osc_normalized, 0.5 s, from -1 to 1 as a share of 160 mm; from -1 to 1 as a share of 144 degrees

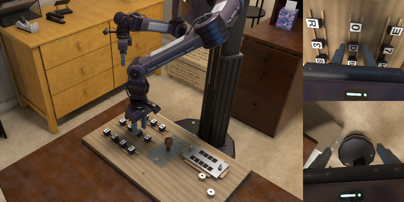R 417 -146 892, 0 0 -100, -34 -94 0, 110. L 496 338 825, 0 0 -100, 90 44 0, 41. Base. Camera 778 1218 1656, -28 -75 -60, -94 35 1

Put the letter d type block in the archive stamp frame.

[0.000, 0.000, 0.000, 0.000, 0.000, 0.000, -1.00, 0.002, -0.005, -0.091, 0.000, 0.001, -0.004, 0.64, 0.000, 0.000, 0.000]
